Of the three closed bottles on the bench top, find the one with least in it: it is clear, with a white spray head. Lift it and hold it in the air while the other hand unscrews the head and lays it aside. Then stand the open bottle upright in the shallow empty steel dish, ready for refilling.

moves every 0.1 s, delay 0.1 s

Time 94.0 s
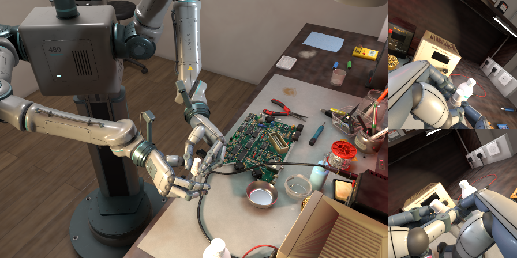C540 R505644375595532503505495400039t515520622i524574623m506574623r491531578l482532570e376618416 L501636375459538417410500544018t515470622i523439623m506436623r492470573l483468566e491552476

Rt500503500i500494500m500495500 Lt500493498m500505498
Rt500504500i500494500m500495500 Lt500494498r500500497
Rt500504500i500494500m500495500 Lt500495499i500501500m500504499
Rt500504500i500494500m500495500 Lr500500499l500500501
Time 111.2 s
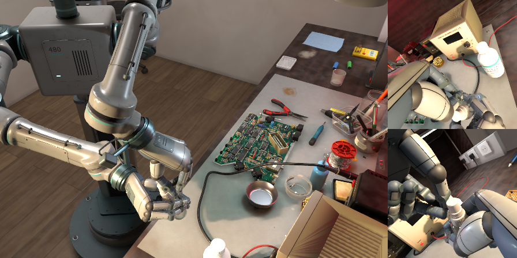C540 R495645360597522505505500400000t515542619i523552620m507552621r492529564l483531556e369625415 L489634359500600500400500508000t526449616i522443622m505459614r492472564l483469556e474562445

Ri499496499 L500484500m500502500
Rt502514495i499494498m499491497 L499487500t489507505i501503499m501487509r499497514l499499515
L499493500i500504499m501487510
Lt489507505i500504499
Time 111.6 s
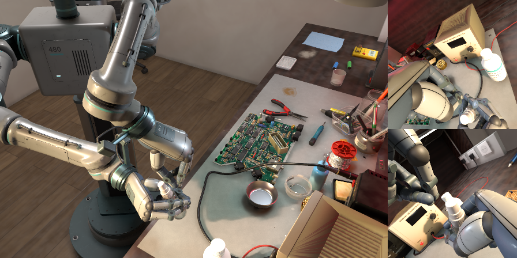C540 R495645360597522505505500400000t514541620i523553621m505552621r492528564l483531556e369625415 L490628359500600500400500508000t525451619i524442622m505456618r492471571l483469563e473560447

Lt494503502i500503499
Lt497500501i500504499l500499501
Lt498496498i499502499m500501499r500501498l500500499
Lt498502499i500498500m500496500
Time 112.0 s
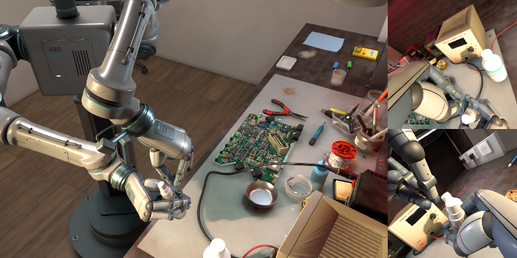C540 R495645360597522505505500400000t514541620i523553620m505552622r492528564l483531556e369625415 L490627359500600500400500508000t517456622i524445621m506450623r491468579l482468570e473560447

Lt498512500i501489502m501487501r500500499l501500500
Lt498521501i501486502m500483501
Lt499519500i500485501m500483500l500499501
Lt500512500m500488499l500499501
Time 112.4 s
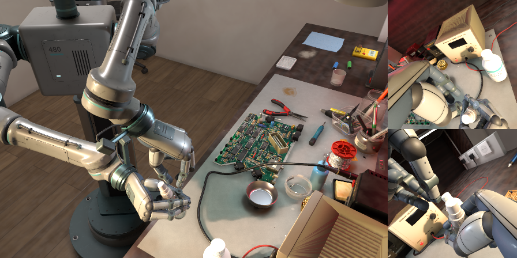C540 R495645360597522505505500400000t514541620i523553620m505552622r492528564l483531556e369625415 L490628359500600500400500508018t515469622i525434623m506437623r491469578l482468570e473560447

hold
Lt500502500m500497500
hold
hold
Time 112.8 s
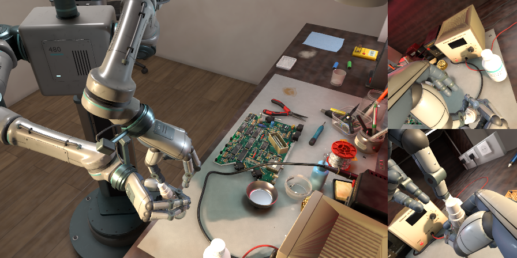C540 R495645360597522505505500400000t514541620i523553620m505552622r492528564l483531556e369625415 L490628359500600500400500508034t515477622i524427623m506427623r491468578l482468570e473560447

hold
Rt502515494i499495498m500491495 L496499500500505497500
L492499500501511494500
L490499501501514493500
L490499501501515493500
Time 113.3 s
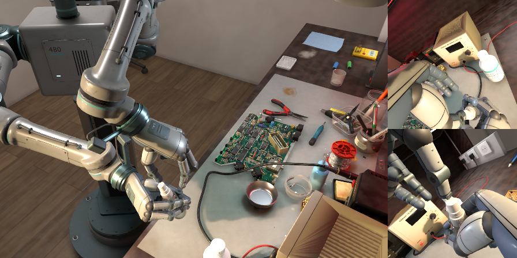C540 R495645360597522505505500400000t515541620i523552620m504551621r492528564l483531556e369625415 L488627359506600500402505518035t515477622i524427623m506427623r491468578l482468570e472559448

L490499501501515493500
L490500501501515493500
L490500501501514493500
L491500501501513494500
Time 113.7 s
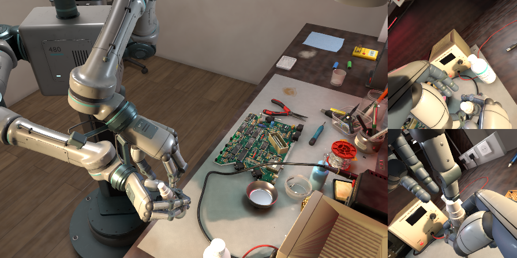C540 R495645360597522505505500400000t515541620i523552620m504551621r492528564l483531556e369625415 L484627360516599499410515540035t515477622i524427623m506427623r491468578l482468570e471556452

L491499500500513494500
L493500500500512495500
Rt500514495i499497499m501490495 L497504500501508496500
L500508500501505497500
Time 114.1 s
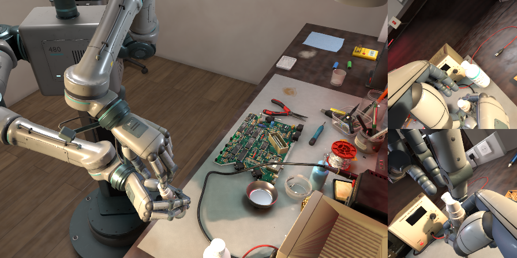C540 R495645360597522505505500400000t515541620i523552620m504551621r492528564l483531556e369625415 L480627360524597496420522556035t515477622i524427623m506427623r491468578l482468570e471554455

L501506500500502499500
L500503500
hold
hold
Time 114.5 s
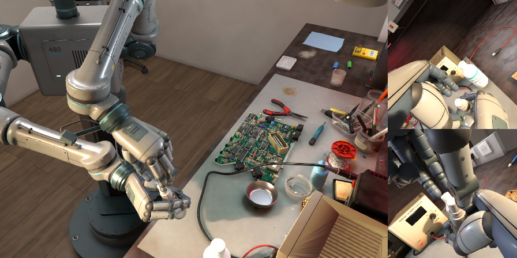C540 R495645360597522505505500400000t515541620i523552620m507551621r492528564l483531556e369625415 L481629360526597496422523559035t515477622i524427623m506427623r491468578l482468570e471554455

L502505500t500499500i500501500m500501500
L505510500t501495499i499500500m500502499
L506512499t500499500i500501500m500501500
L505510499t500494499i499501500m500503499l501500500
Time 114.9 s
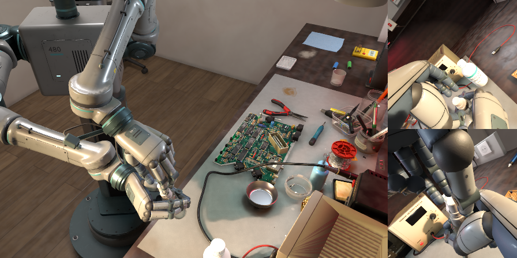C540 R495645360597522505505500400000t515541620i523552620m507551621r492528564l483531556e369625415 L482632360525597496422523558032t515475621i524428623m506429622r491468578l482468570e472555454

Rt501514494m498490494 L503509500t501490498i500504500m500505499r500501496l501501497
Rt501516493i499496499m497489493 L503508500t500503501i500500501m500499501r500501500l500500501
Rt501514494i499497499 L502505500t499507502m500498501
Rt501515495i499495499m497489494 Lt499510502i500498500r500500502l500499502
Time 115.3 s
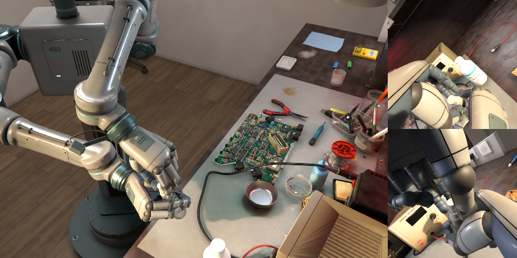C540 R495645360597522505505500400000t515541620i523553621m508550621r492528564l483531556e369625415 L483635360525597496422523558024t516469621i524429623m506431622r491469577l482468569e473556453

Rt501519492i498492497m497488493 Lt499510502
Rt502523490i498490496m497487492
Rt503526487i498489496m499486492 Lt499500501i500506500m500505500
Ri498492497 Lt499498501i500504500
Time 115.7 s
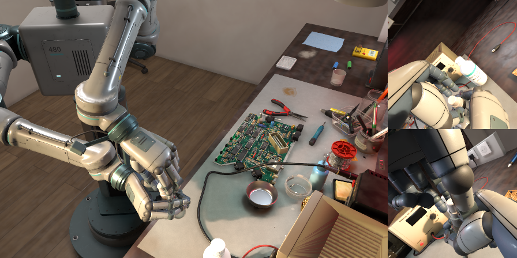C540 R495645360598522504504500400000t515542620i523551620m506550621r492529563l483531556e369626415 L484635360525597496422523558027t516471621i524429623m506430623r491469578l482467570e473556453

Rm499485491 Lt499498501i500505500m500505500
Rt502524488m499486491 Lt499497501i500506500m500505500
Ri498489496m499487492 Lt499502500i500505500m500505500
Li500505500m500505500
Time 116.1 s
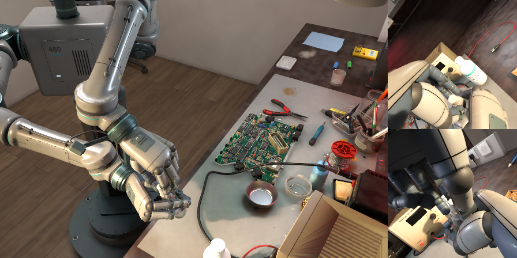C540 R495645360598522504504500400000t515542620i523553621m506549620r492529563l483531556e369626415 L483636360525597496422523558017t516468622i524435623m506436623r491469578l482467570e473556453

Li500505499m500505500
Li500505499m500501500
Li500504499
Li500499500
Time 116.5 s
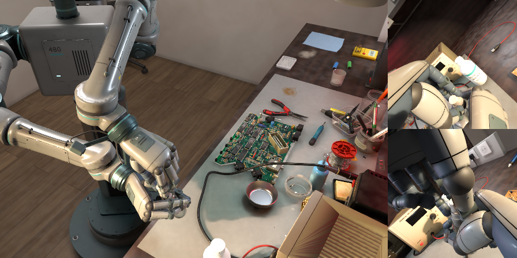C540 R495645360597522504504500400000t516542620i524552620m506549620r492529563l483531556e369625415 L483636360525597496422523558014t516469621i524441622m506439623r491469578l482467570e473556453

Ri497491497 Lt500494498i499499500m500505498r500500498
Lt501487496i499503499m500509497r500501496l501501497
Lt501482493i498508498m499512495l502501496
Lt501486495i499507498m499509496r500501496
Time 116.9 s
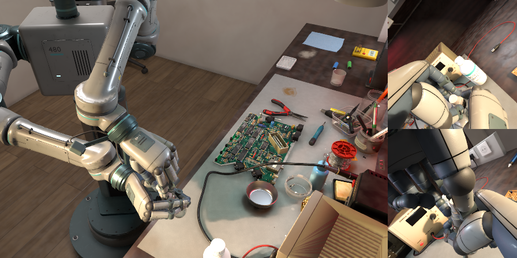C540 R495645360597522504504500400000t516542620i522553621m506548620r492529563l483531556e369625415 L483636360525597496422523558012t516467621i523440622m506441623r492469576l482468569e473556453

Lt500489497i499505499m500506498r500501496l502500496
Rt499518492i499494498m499491495 Lr500501496l501501496
Rt499516494i500495499m499493496 Lm500505498r500501496
Rt499519492i499494498m499491495 Lt500488496i499506499r500501496l501501496
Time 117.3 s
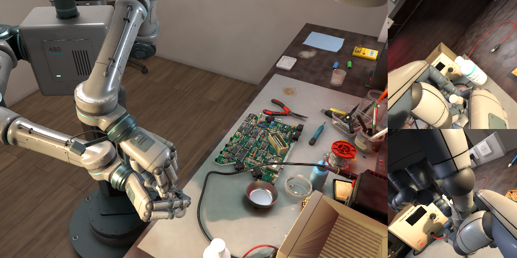C540 R495645360597522505505500400000t516541620i522553621m506548620r492529563l483531556e369625415 L483636360525597496422523558011t516467621i523440622m507441623r492471572l483469563e473556453

Rt500523489i499492497m499489493 Lt500490496r500501496l501500496
Rt499517493i499496499m501493496 Lr500501496
Rt499518492i499495498m499492495 Li499505499r500501496l500500497
Rt499515494i499496499m499493496 Lt501488496r500500496
